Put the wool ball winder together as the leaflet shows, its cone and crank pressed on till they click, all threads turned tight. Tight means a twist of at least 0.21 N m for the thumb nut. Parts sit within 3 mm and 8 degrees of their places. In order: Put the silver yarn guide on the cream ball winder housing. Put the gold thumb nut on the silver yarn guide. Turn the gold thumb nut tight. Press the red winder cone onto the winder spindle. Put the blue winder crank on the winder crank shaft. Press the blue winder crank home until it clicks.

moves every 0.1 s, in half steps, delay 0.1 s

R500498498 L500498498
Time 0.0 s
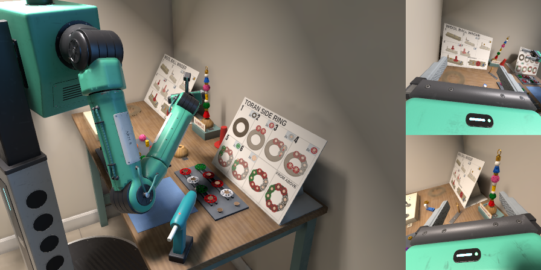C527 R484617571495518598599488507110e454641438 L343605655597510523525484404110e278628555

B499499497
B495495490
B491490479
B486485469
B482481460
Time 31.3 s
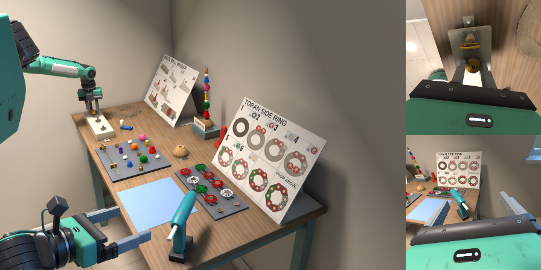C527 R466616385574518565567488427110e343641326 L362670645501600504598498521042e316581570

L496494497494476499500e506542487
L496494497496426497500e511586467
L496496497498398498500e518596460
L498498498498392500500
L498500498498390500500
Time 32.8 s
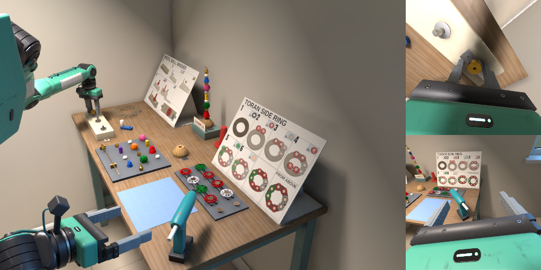C527 R466616385574518565567488427110e343641326 L362670644501600501401501517042e329614557

L500498500498390500500
L498500498498390500500
L498498498498390500500
L498498498498390498500
L498496500500390500500
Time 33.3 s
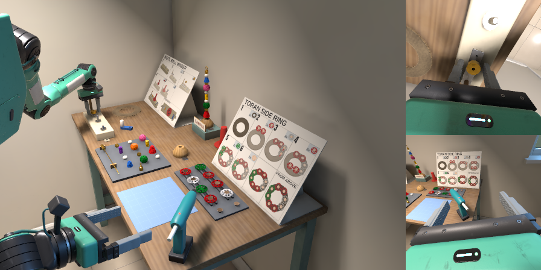C527 R466616385574518565567488427110e343641326 L362670644501600500436501423042e340622554

L498498498500390500500
L500498498500390500500
L498498498498390500500e545514497
L498498500498392500500
L498498500500390500500
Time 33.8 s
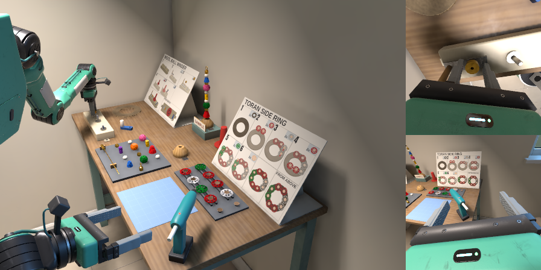C527 R466616385574518565567488427110e343641326 L362670644501600500535500406042e353627553

L498498500500394500500
L498498498500426500500e549506499
L498498498500468500500
hold
hold
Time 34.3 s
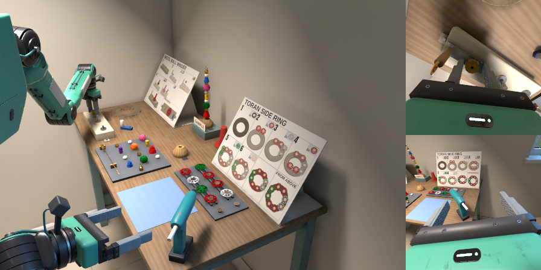C527 R466616385574518565567488427110e343641326 L362670644501600500579499439042e362628552

L498496500502548500481
L500496500502594500500
L498498498502608502500
L501498494500608500500
L501498496500608500500
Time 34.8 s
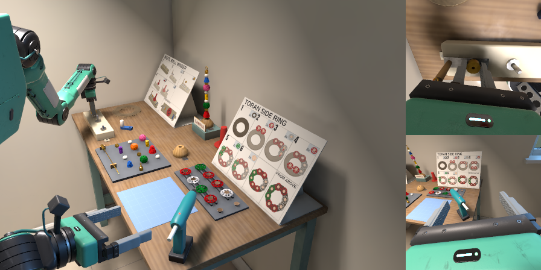C527 R466616385574518565568488427110e343641326 L361670645501600501516501401029e352627553

L501498496502610502492e443482506
L501498496502610502500
L501498496500608500500
L503498496500608500500
L503498496500608500500
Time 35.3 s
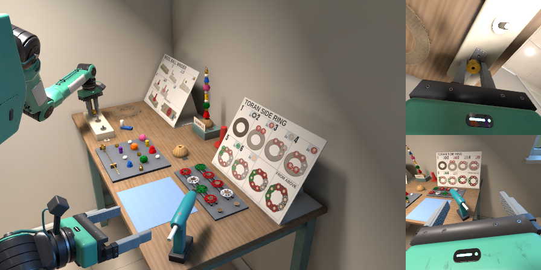C527 R466616385574518565567488427110e343641326 L361670645501600501423501437029e338621554

L503498496500608500500
L503498496502608502500
L503500496502608502500
L505500497500610500500
L505500497500610500500
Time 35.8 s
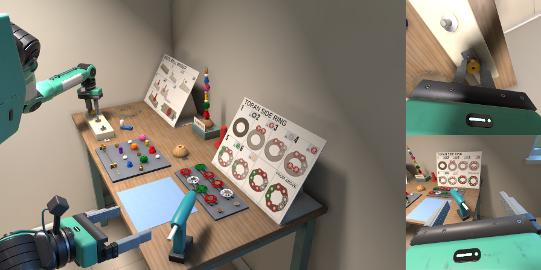C527 R466616385574518565568488427110e343641326 L361670645501600501406500535029e328613557

L505500497502606502500
L505500497502610502500
L505500497500608500500
L505500495500608500500
L505500495500608500500
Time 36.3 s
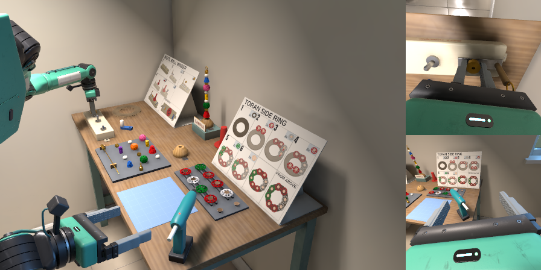C527 R466616385574518565567488427110e343641326 L361670645501600501472499596028e323606560

L505500495500608500500
L505500495502608500500
L505500495502608500500
L505500495502610502500e495482507
L505500495500608502500e504500503
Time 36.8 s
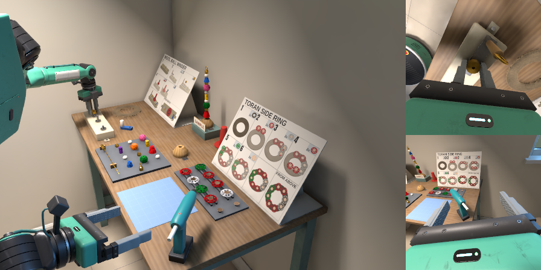C527 R466616385574518565567488427110e343641326 L361670645500600501575499566028e319597563

L505500495500602500514
L501498494500570500500
L496498497500524500500
L494496501498464500500
L496498501498414500500
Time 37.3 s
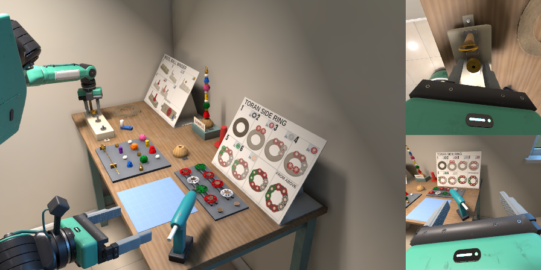C527 R466616385574518565567488427110e343641326 L361670644500600500595500533042e319597564

L498498500500394500500
L500498498500390500500
L500496498500392498500
L498498498500392498500
L498498498498390500500
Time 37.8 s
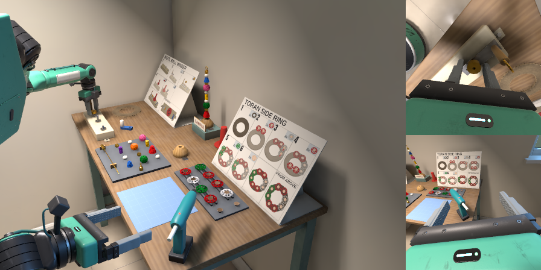C527 R466616385574518565567488427110e343641326 L360670645501600501521499598042e322604561

L500498498498390500500e526534490
L500498500500390500500
L498498500500390500500
L498498498500390500500
L498498498500392500500
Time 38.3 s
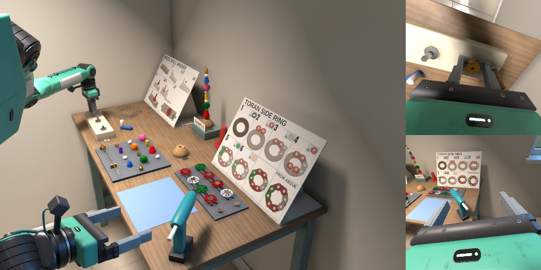C527 R466616385574518565567488427110e343641326 L360670645500600500426500567042e328613557

L500498498500392498500
L498498498498390498500
L498498498498390500500
L498498500500390500500
L498498500500390500500
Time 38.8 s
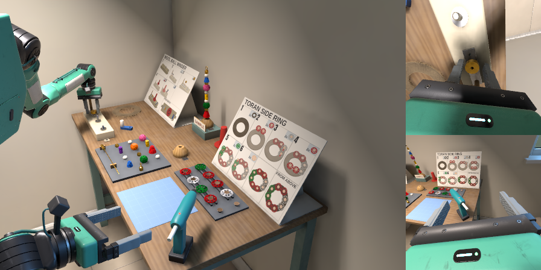C527 R466616385574518565567488427110e343641326 L360670645500600500405500468042e338621554

L500498500500392500500
L500498498500392500500
L498498498500392500500
L498498498500390498500
L498498498500390498500
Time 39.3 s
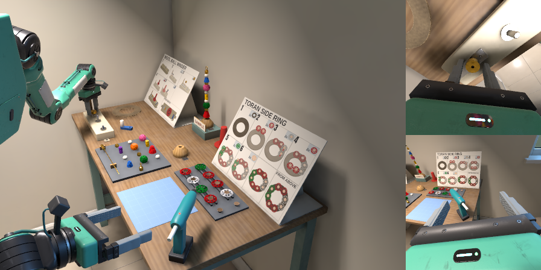C527 R466616385574518565567488427110e343641326 L361670645501600501480501402042e352626553

L498498498498392500500
L498496500498390500500
L498496500500390500500
L498498498500400500500
L498498498500440502500
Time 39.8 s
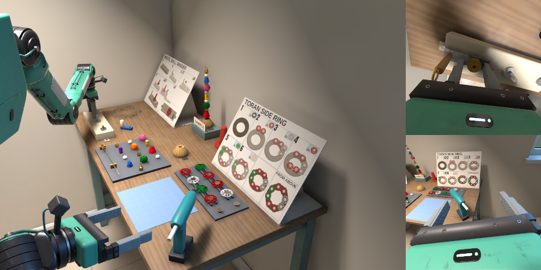C527 R466616385574518565567488427110e343641326 L361670644501600500573499432042e367628553

L498498500500480502500
L498498500
hold
L498496498502508500480
L498498498502546500500
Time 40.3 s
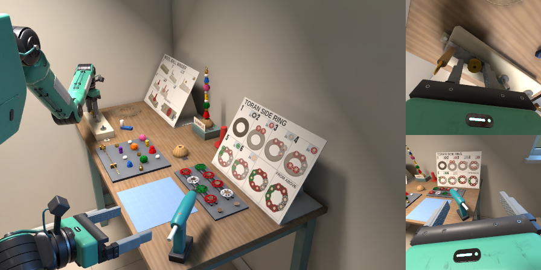C527 R466616385574518565567488427110e343641326 L361670644500600500577500437030e368628553

L496498499502586500500e450498499
L496498501500606500500
L498498500502610502500
L498498500502610502492
L498498498500612502500
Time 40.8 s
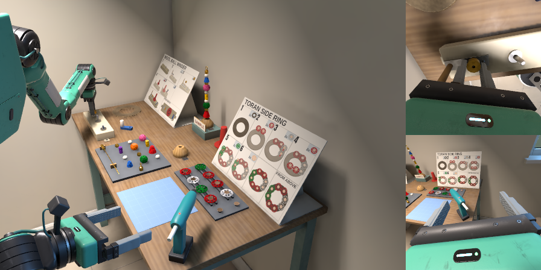C527 R466616385574518565568488427110e343641326 L361670645500600500494500400028e354627553

L498498498500608500500
L499498496500608500500
L499498496502610502500
L499498494502610502500
L497498493500608500500
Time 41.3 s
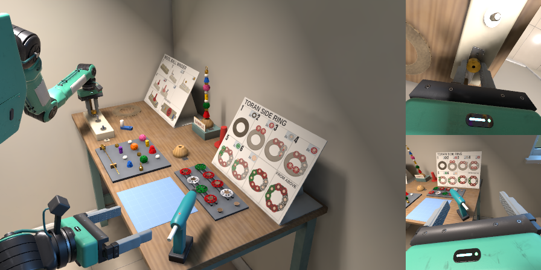C527 R466616385574518565567488427110e343641326 L361670645500600501412501453028e341622554

L497498493498610502500
L497498491500610502500
L495498491500610502500
L495498491500610502500
L495500493499610504500
